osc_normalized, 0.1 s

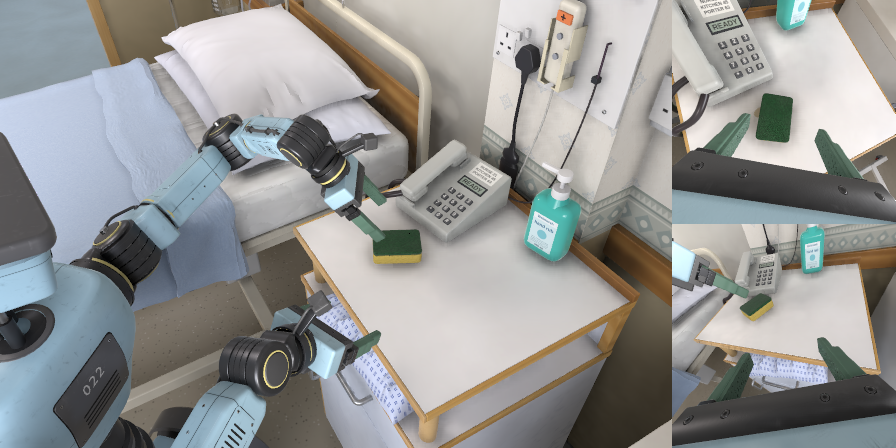R 460 189 106, 32 80 -51, 93 -37 0, 90. L 447 435 109, 59 11 -80, 21 -98 2, 90. Camera 643 -300 812, -26 68 -69, 95 30 -6

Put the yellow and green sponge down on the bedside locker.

[0.000, 0.000, 0.000, 0.000, 0.000, 0.000, -0.63, 0.019, 0.017, -0.069, -0.001, 0.000, 0.028, -0.65]
